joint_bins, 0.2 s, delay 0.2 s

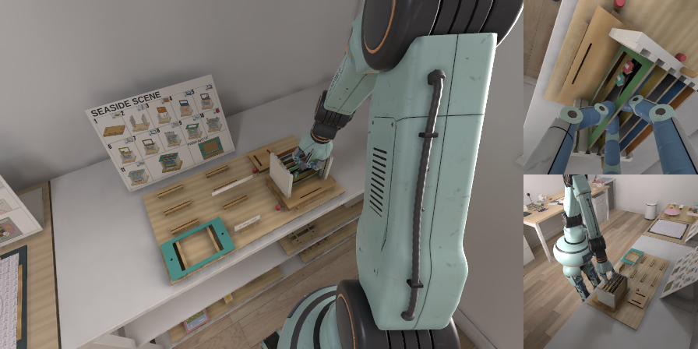R joints 29 25 119 19 22 -46, 412 -211 141, 19 -1 -98, 98 0 19, 9, tips 0 -2 144, 13 11 147, -14 11 147. Torso joints 311. Base. Head -30 52. Camera 34 173 756, 53 -30 -79, -50 -87 0

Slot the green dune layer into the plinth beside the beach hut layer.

128 127 128 128 129 128 36 128 121 128 132 130 128 123 130 128 128 128 128 128 128 128
